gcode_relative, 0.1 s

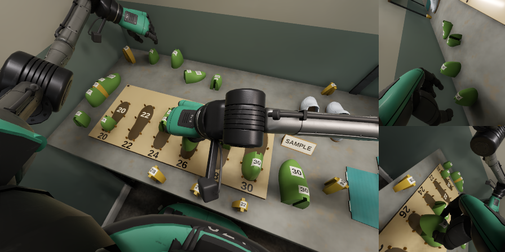R 313 114 95, 34 -1 -94, 0 100 -1, 16, tips 15 25 124, 15 67 125, 7 45 63, -10 43 56, -22 42 51. L 666 416 84, 51 8 -86, -14 99 1, 29, tips 15 -16 124, 16 -77 126, 6 -43 74, -10 -41 66, -22 -39 60. Base. Head 20 51. Camera 124 27 467, 48 22 -85, 34 -94 -4

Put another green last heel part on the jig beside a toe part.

T1 G91 G1 X-1.1 Y0.4 Z-9.1 A0.0 B0.0 C0.0 S0.1
